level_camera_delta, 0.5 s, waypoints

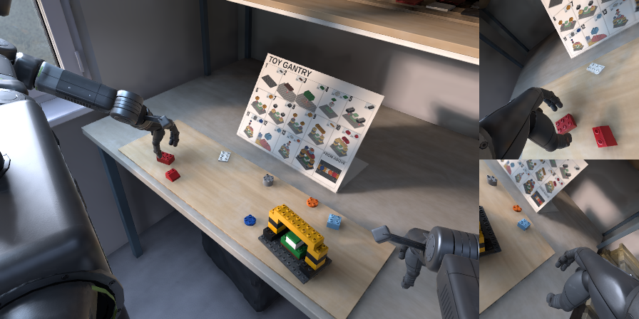R 345 616 399, 0 100 0, 38 0 92, 54, tips 14 12 124, 23 80 125, 6 81 125, -10 40 66, -22 39 59. L -228 638 840, 0 100 0, -45 -1 -89, 53, tips 15 -13 124, 23 -81 125, 6 -82 125, -10 -41 66, -22 -39 59. Base. Camera 705, 0 63 78, 100 0 0

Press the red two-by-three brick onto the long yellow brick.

R500500500500500500499t500500500i500500500m500500500r500500500l500500500 L488511512500499500500t500500500i500500500m500500500r500500500l500500500 B500500500
